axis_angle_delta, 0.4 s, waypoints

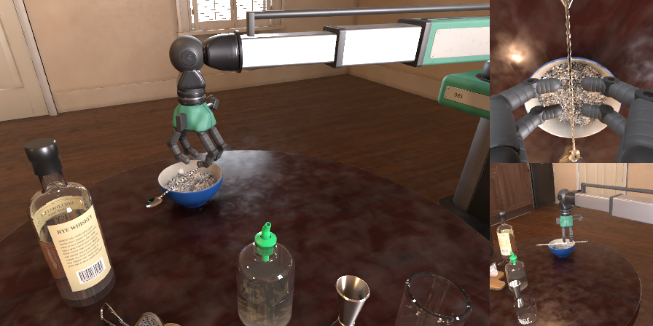R 871 -162 84, 0 0 -100, -62 78 0, 22, tips 18 -19 130, 18 19 130, -18 19 130, -18 -19 130. Camera 1035 507 444, -34 -81 -47, -92 40 -2

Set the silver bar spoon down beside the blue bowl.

position: 0.0 0.0 4.9; thumb: 0.0 0.1 0.0; index: 0.0 0.0 0.0; middle: 0.0 0.0 0.0; ring: 0.0 0.1 0.0
